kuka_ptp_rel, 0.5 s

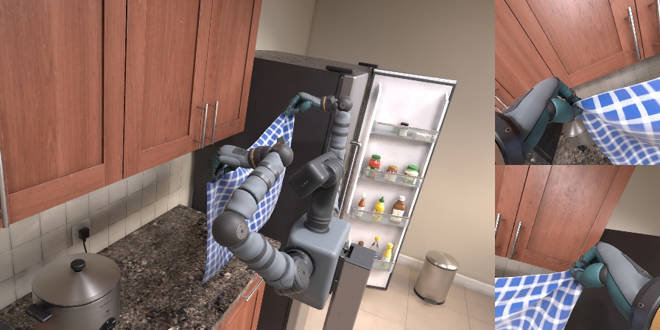R joints 157 63 -68 68 82 -99 18, 335 -401 1591, 65 17 -74, 76 -20 63, 0, tips 16 45 123, 23 52 126, 5 47 125, -13 47 121, -27 49 109. L joints 145 42 -69 113 86 -105 82, 352 106 1475, 51 -14 -85, -85 -19 -49, 0, tips 13 -43 124, 22 -49 125, 5 -51 126, -13 -47 121, -27 -49 109. Torso joints 841. Camera -118 1004 1886, 37 -86 -35, -89 -43 14

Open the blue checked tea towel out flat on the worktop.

R: PTP_REL {A1 1.30, A2 6.55, A3 -0.25, A4 4.14, A5 -3.64, A6 -4.52, A7 3.14}
L: PTP_REL {A1 9.38, A2 -5.42, A3 1.76, A4 -13.86, A5 0.54, A6 -6.78, A7 -18.55}
